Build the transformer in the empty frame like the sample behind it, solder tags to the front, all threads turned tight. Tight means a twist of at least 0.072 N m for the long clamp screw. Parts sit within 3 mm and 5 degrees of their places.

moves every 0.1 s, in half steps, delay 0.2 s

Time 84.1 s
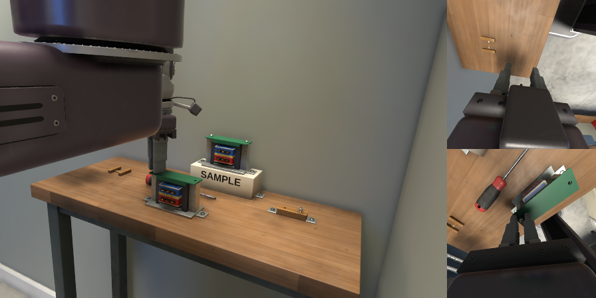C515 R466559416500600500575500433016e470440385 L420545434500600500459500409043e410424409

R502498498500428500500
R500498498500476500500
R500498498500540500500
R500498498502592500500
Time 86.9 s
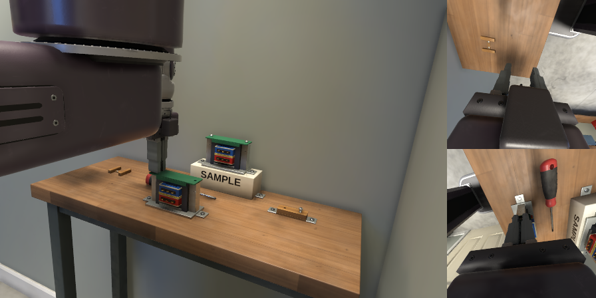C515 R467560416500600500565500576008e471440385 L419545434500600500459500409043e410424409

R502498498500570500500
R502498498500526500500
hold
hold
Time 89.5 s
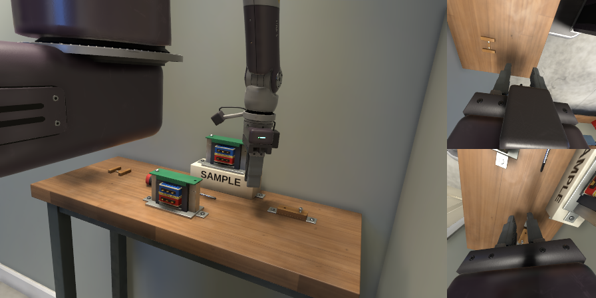C515 R528563410499600500480500598025e512445379 L420545434500600500459500409043e410424409

R587520489502446498500
R569516490502458498500
R550512494500470498500
R534506497500480498500
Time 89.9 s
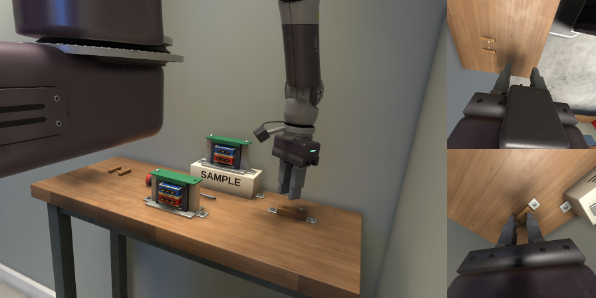C515 R547567408499600500443499582025e523453376 L420545434500600500459500409043e410424409

R516502497500490498500
R504500498
hold
hold
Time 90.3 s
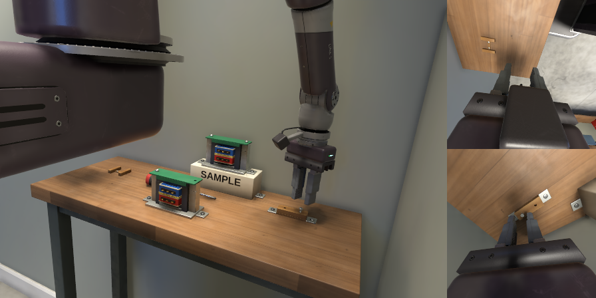C515 R552568408500600500435500576025e525455375 L420545434500600500459500409043e410424409

hold
R496512500
R496526500
R496526500
R498520500
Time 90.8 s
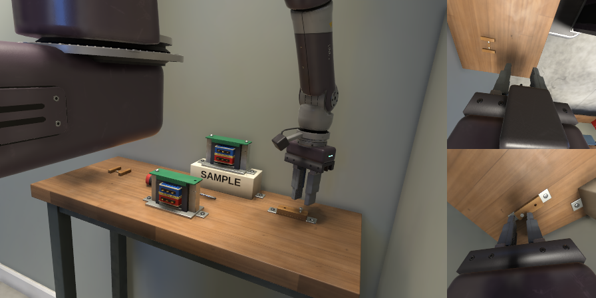C515 R551571408500600500435500576025e525458376 L420545433500600500459500409043e410424409

R500510500
R498502498500500500475
hold
hold
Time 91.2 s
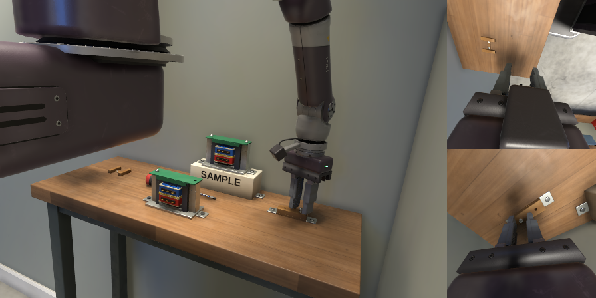C515 R551574409500600500435500576025e525461376 L420545434499600500459500409043e410424409

hold
hold
hold
R500484498
R498470498500498500500
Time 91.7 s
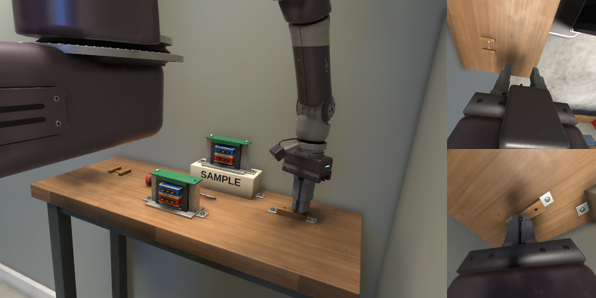C515 R551574409500600500435500576008e525461376 L420545434499600500459500409043e410424409

R492464499500490500500
R484462497500480500500
R476462498500466500500
R468462497500452502500
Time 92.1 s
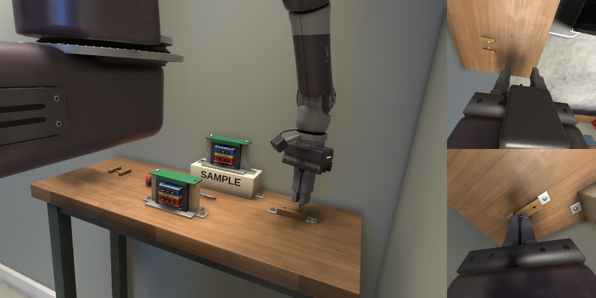C515 R550568408500600500430500571008e524454376 L420545433499600500459500409043e410424409

R460472497500438502500
R454482496500426500500
R450488496500420500500
R450488496498418502500
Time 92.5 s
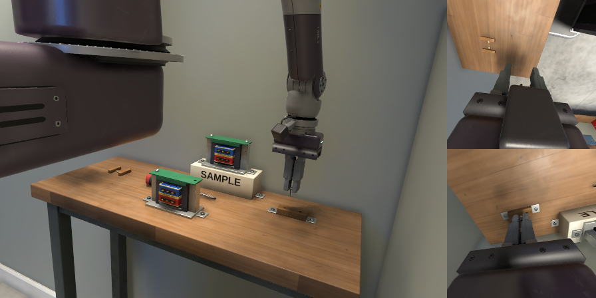C515 R542562408500600501406500534008e519447376 L420545434499600500459500409043e410424409

R450488496498418502500
R450488496500416500500
R450488496500416500500
R450488496500416502500
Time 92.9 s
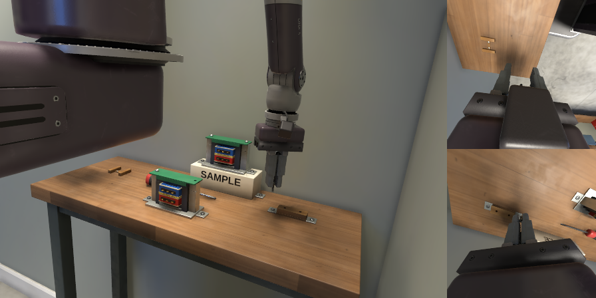C515 R531560407500600500404500473008e513442377 L420545434499600500459500409043e410424409

R452488498500416502500
R452488496500418500500
R450488496500416500500
R450488496500416502500
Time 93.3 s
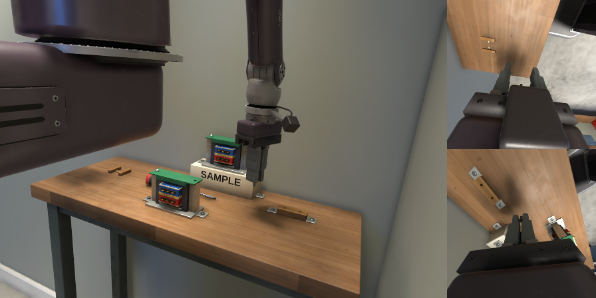C515 R520557407500600500438500421008e506438378 L420545434499600500459500409043e410424409

R452488496500416502500
R452488496500418502500
R452488496500418500500
R452488496500416500500
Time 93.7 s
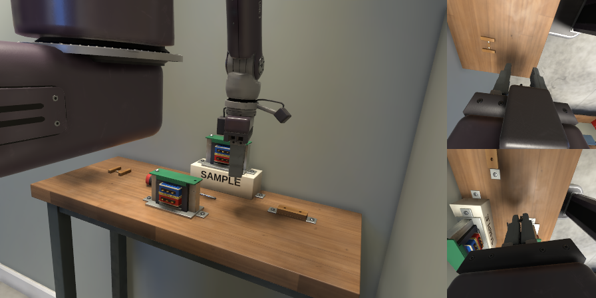C515 R510555406500600500496500400008e500435378 L420545434500600500459500409043e410424409

R450490496500416502500
R452490496500418502500
R455496496500422500500
R460500497500430500500
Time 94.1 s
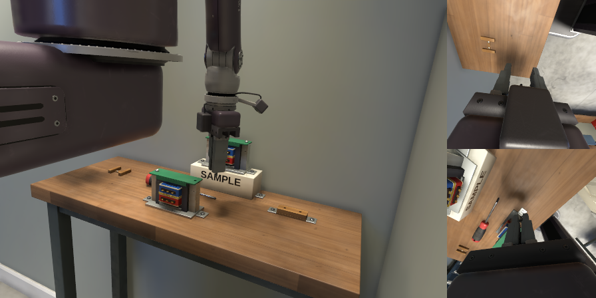C515 R499553406500600500556500417008e493432378 L420545434500600500459500409043e410424409

R466504497500442502500
R474504496500454502500
R482506497500468500500
R490508499500482500500
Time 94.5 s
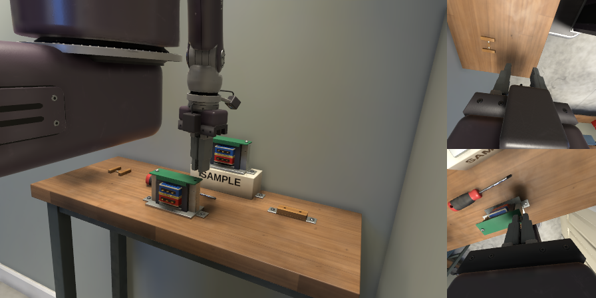C515 R491554405500600500586500450008e488432379 L420545434500600500459500409043e410424409

R496504498500492500500
hold
hold
hold
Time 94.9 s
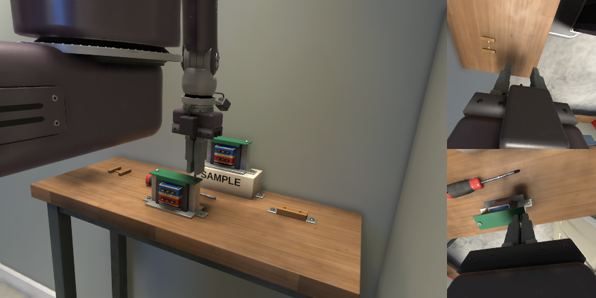C515 R490555405500600500590500457008e487433379 L420545434500600500459500409043e410424409

hold
R502500498
R502502496
R502506496
R502508498
R500506498
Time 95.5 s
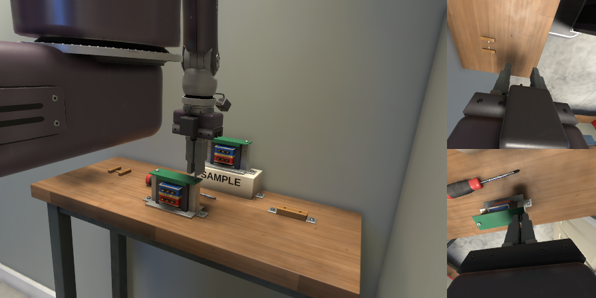C515 R490556405500600500590500457008e487434380 L420545434500600500459500409043e410424409

R500506498
R498508498
R498510498
R500510498
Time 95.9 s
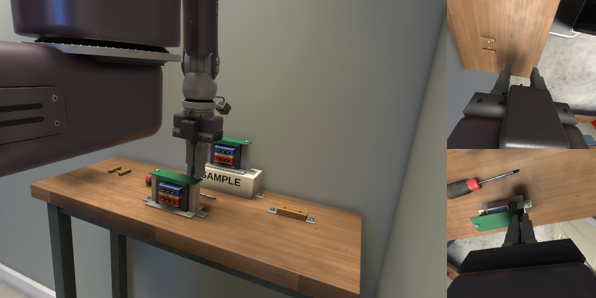C515 R490558405500600500590500457008e487435381 L420545434500600500459500409043e410424409

R500508498
R500504498
hold
hold
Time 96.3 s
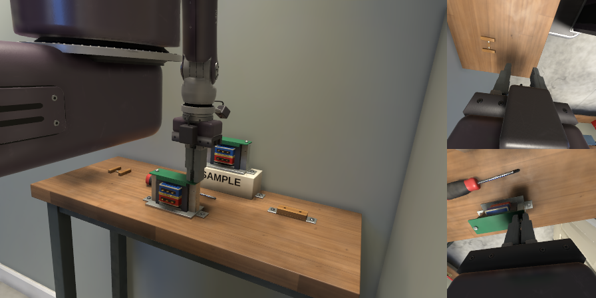C515 R490560405500600500590500457008e487437381 L420545434500600500459500409043e410424409

R500500498500550500500
R500500498500598500500
R500500496500618500500
R500500496500620500500
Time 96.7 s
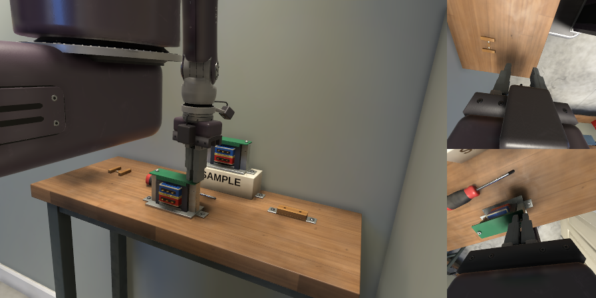C515 R490560405500600500570500429008e487437381 L420545434500600500459500409043e410424409

R500500496500620500500
R500500496500618498500
R500500496500618498500
R500500496500618500500
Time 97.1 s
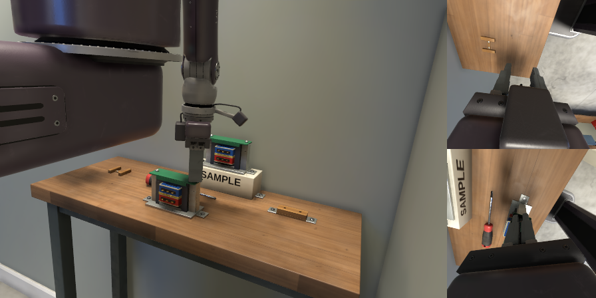C515 R490560405500600500489500401008e487437381 L420545434500600500459500409043e410424409

R500500496500618500500
R500500496500620500500
R500500496500618500500e503500508 Le500500498
R500500496500618500500
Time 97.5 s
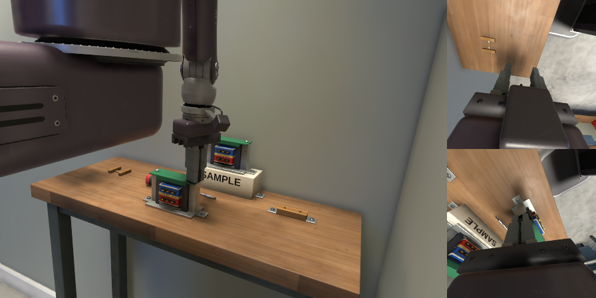C515 R490560405500600500416501446008e487437381 L420545434500600500459500409043e410424409

R500500496500620500500
R500500496500620500500
R500500496500618500500 L500498498
R500500496500620500500
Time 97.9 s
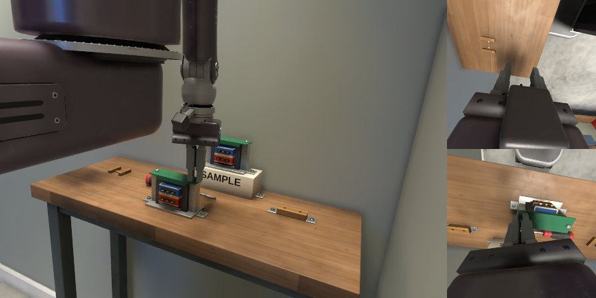C515 R490560405500600500405500531008e487437382 L420545434500600500459500409043e410424408

R500500496500618500500
R500500496500618500500
R500500496500620500500
R500500496500620500500
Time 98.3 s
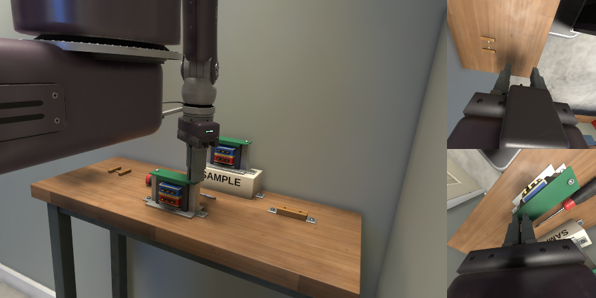C515 R490560405500600500464500593008e487437382 L420545434500600500459500409043e410424408

R500500498500618500500
R500500498500618500500
R500500498500618498500
R500500498500618498500
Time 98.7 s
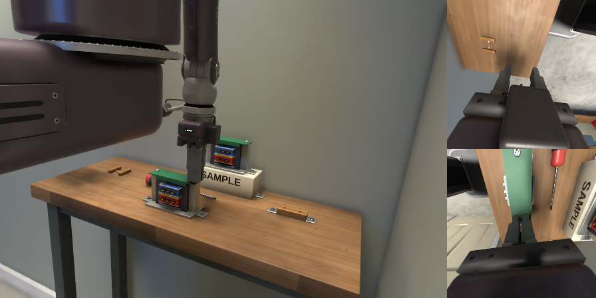C515 R490560405500600500550500587008e487437382 L420545434500600500459500409043e410424408

R500500498502618498500
R500500498502610500500
R500500498500570500500
R500500498500526500500
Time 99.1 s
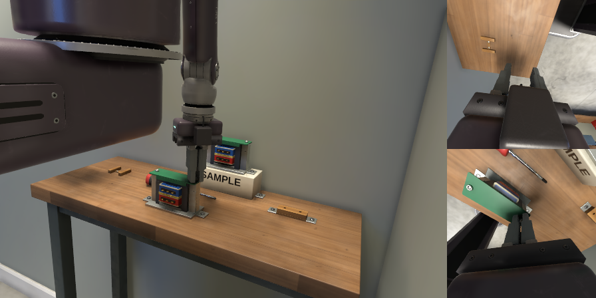C515 R490560405500600500598500519008e487437381 L420545434500600500459500409043e410424408

hold
hold
R500500498500496500510
R500500498500484500507
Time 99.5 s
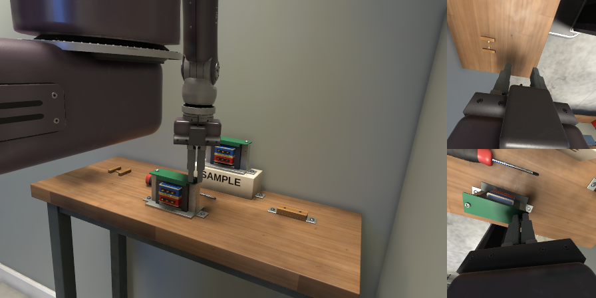C515 R490560405500600500600500508008e487437381 L420545434500600500459500409043e410424408

R500498498500444500500
R500498498500404500500
R500498498500384500500
R500498498500382502500
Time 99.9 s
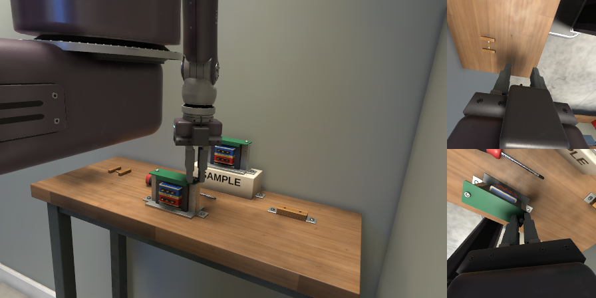C515 R490560405500600500594500535015e487437382 L420545434500600500459500409043e410424408

R500498500500382502500
R500498498500382500500
R500498498500382500500
R500498498500380502500
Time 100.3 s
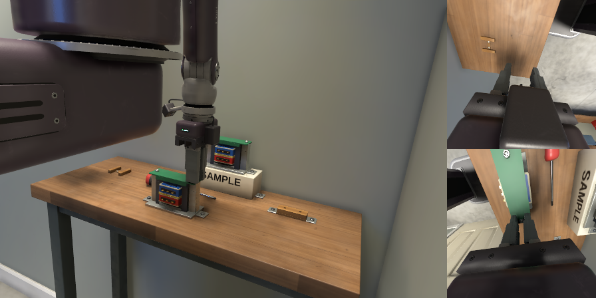C515 R490560405500600500522500598015e487437382 L420545434500600500459500409043e410424408

R500498498500380502500
R500500498500382500500
R500500498500382500500
R500498498500382500500
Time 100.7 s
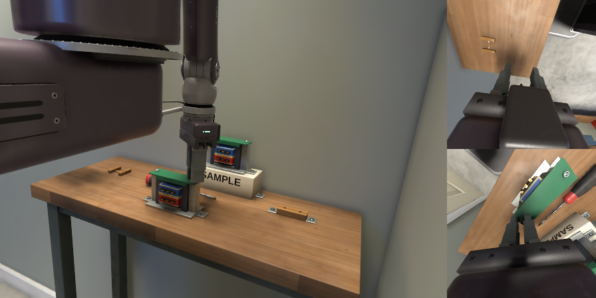C515 R490560405500600500438500579015e487437382 L420545434500600500459500409043e410424408

R500498498500380500500
R500498498500380500500
R500498498500382500500
R500498498500382500500
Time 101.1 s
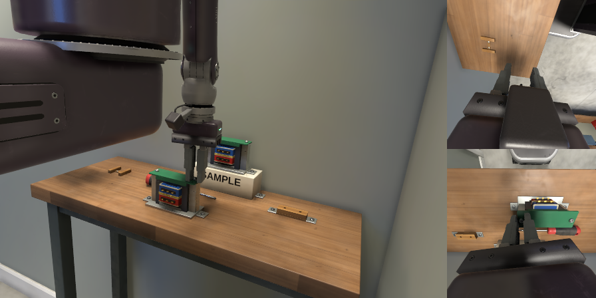C515 R490560405500600500400500501015e487437382 L420545434500600500459500409043e410424408

R500498498500382500500
R500498498498382500500
R500498498498382500500
R500500498500382502500
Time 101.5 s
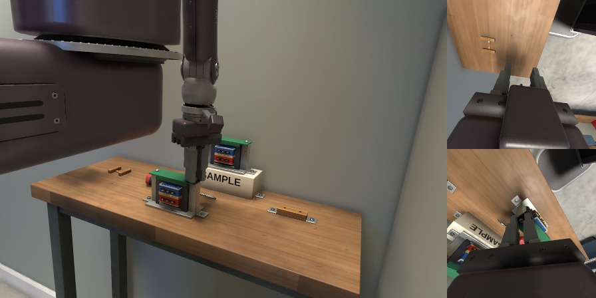C515 R490560405500600500435500424015e487437382 L420545434500600500459500409043e410424408

R500500496500382502500
R502498496500382500500
R500498498502382500500
R500498498500382502500
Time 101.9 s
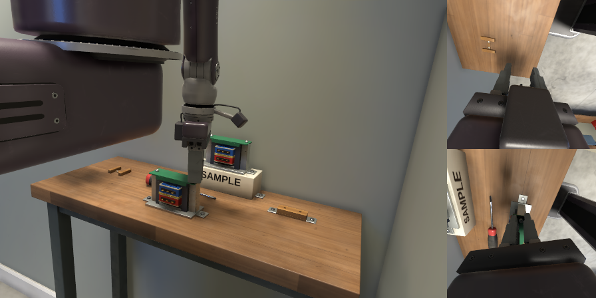C515 R490560405500600499518500402015e487437382 L420545434500600500459500409043e410424408

R500498498500382500500
R500498498500388500485
R500498498500426500500
R500498498500476500500
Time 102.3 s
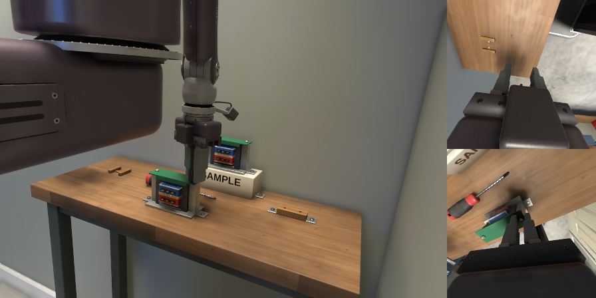C515 R490560405500600500581500442013e487437382 L420545434500600500459500409043e410424408

R500498498500542500500
R500498498502594500500
R500498498502616500500
R500498498500618500500
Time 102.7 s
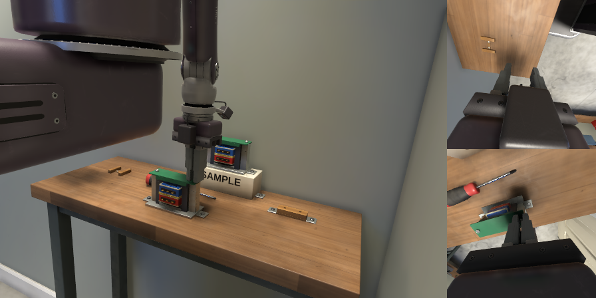C515 R490560405500600500574500432008e487437382 L420545434500600500459500409043e410424408

R500498498500620500500
R500498498500620500500
R500498496500620500500
R500498496500620500500
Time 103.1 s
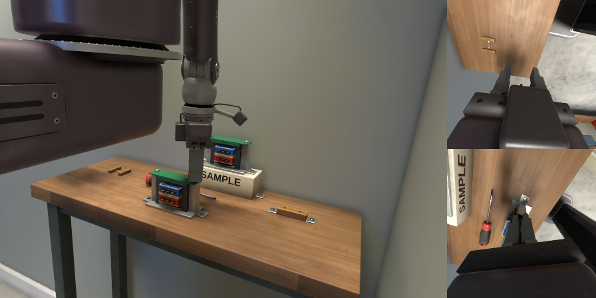C515 R490560405500600500494500400008e487437382 L420545434500600500459500409043e410424408

R500498496500620500500
R500498496498620500500
R500498496498620500500
R500498496500620500500
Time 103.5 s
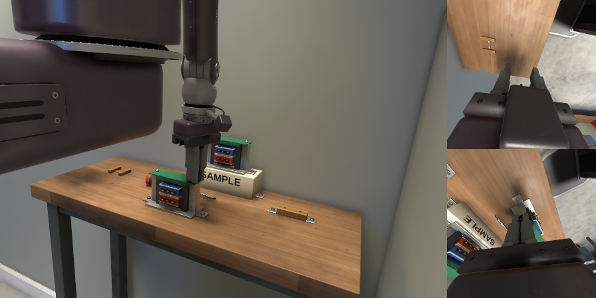C515 R490560405500600500418500443008e487437382 L420545434500600500459500409043e410424408

R500498496500620498500
R500498496500620500500
R500498496500620500500
R500498496500620500500
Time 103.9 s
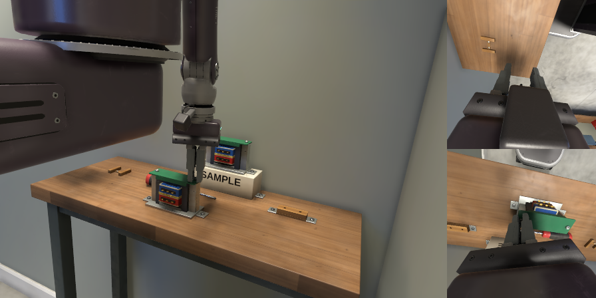C515 R490560405500600500404500528008e487437382 L420545434500600500459500409043e410424408

R500498496500620500500
R500498496500620500500
R500498496500620500500
R500498496500620500500
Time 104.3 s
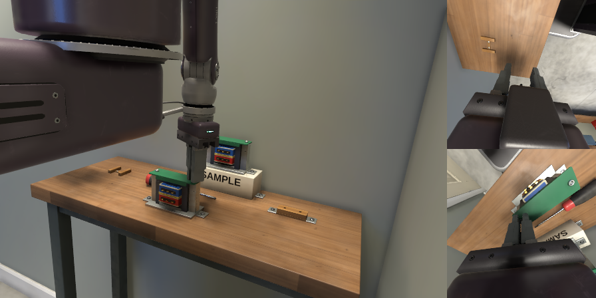C515 R490560405500600500462500593008e487437382 L420545434500600500459500409043e410424408

R500498496500620500500
R500498496500618500500
R500498496500620500500
R500498496500620498500
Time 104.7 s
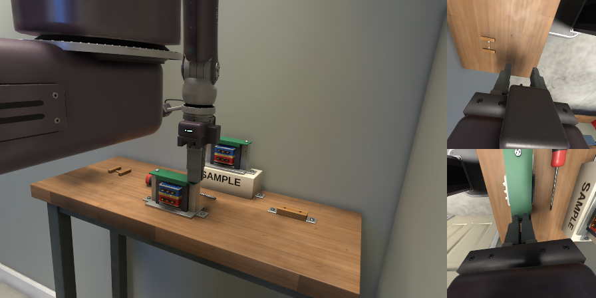C515 R490560405500600500548500588008e487437382 L420545434500600500459500409043e410424408

R500498498500620498500
R500498498500612500500
R500498498500570500500
R500498498500526500500
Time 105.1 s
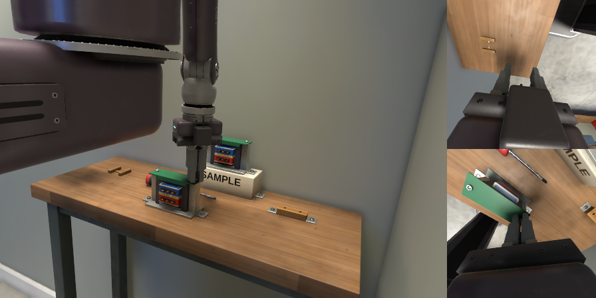C515 R490560405500600500598500519008e487437382 L420545434500600500459500409043e410424408

hold
hold
R500498498500494500510
R500498498500484500507
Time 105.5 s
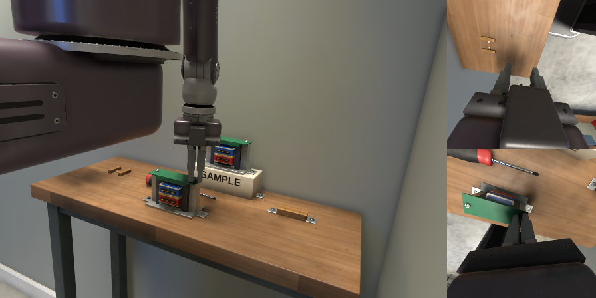C515 R490560405500600500600500507008e487437382 L420545434500600500459500409043e410424408

R500498498500446500500
R500498498500404500500
R500498498500384500500
R500500498500382502500
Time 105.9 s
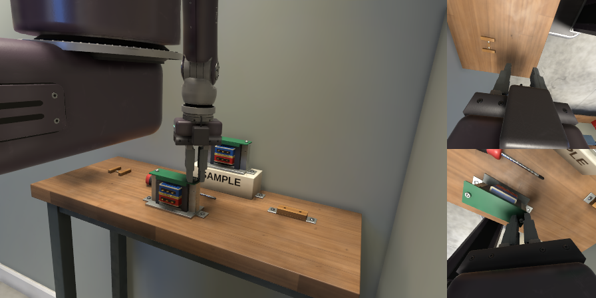C515 R490560405500600500589500545015e487437382 L420545434500600500459500409043e410424408

R500500498500382502500
R500498498500382500500
R500498498500380500500
R500498498500380502500
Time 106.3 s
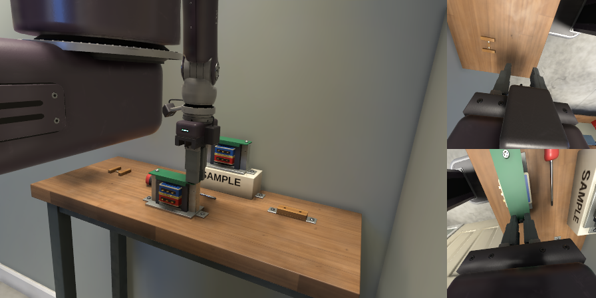C515 R490560405500600500522500597015e487437382 L420545434500600500459500409043e410424408

R500498498500382502500
R500498496500382500500
R500498496500382500500
R500498498500382500500
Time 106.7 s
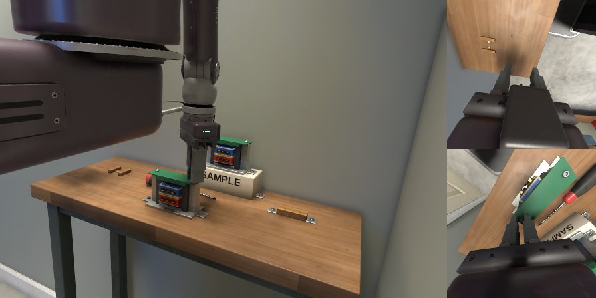C515 R490560405500600500438500579015e487437382 L420545434500600500459500409043e410424408

R500498500500382500500
R500500498500380500500
R500500498500382500500
R500498498500382500500
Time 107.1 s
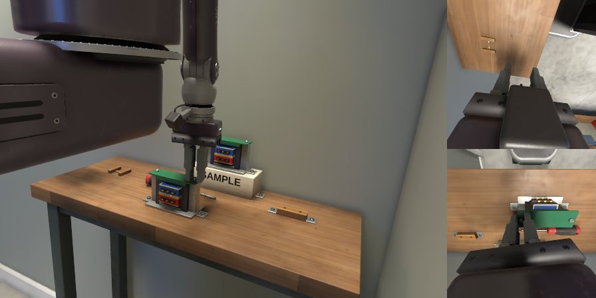C515 R490560405500600500400500502015e487437382 L420545434500600500459500409043e410424408

R500498498500382500500
R500498498500380500500
R500498498500382500500
R500498498500382500500
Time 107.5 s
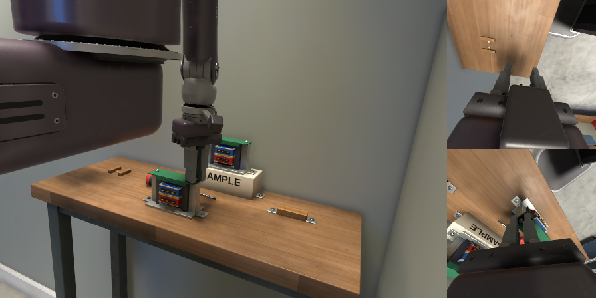C515 R490560405500600500435500424015e487437382 L420545434500600500459500409043e410424408

R500498498500382500500
R502498498500382500500
R502498498500380500500
R500498498500380500500
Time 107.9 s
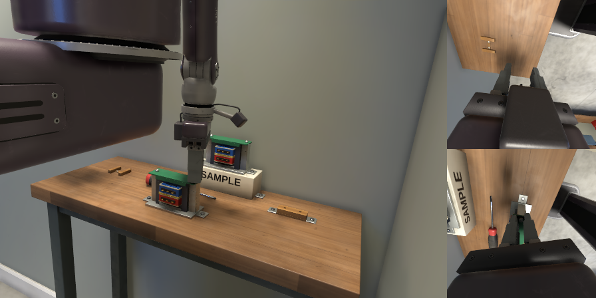C515 R490560405500600500518500402015e487436382 L420545434500600500459500409043e410424408

R500498498500382500500
R500498498500390502485
R500498498500426502500
R500500498500476500500
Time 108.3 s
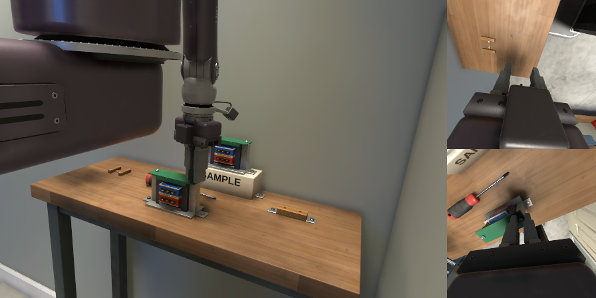C515 R490560405500600500587500450014e487436382 L420545434500600500459500409043e410424408

R500500498500540498500
R500500498500594500500
R500500498500616500500
R500500498500620500500
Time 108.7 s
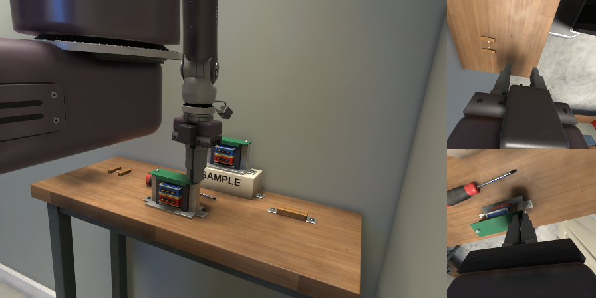C515 R490560405500600500574500433008e487436382 L420545434500600500459500409043e410424408

R502500498500620498500
R502500498500620498500
R500500496500620500500
R500500496500620500500
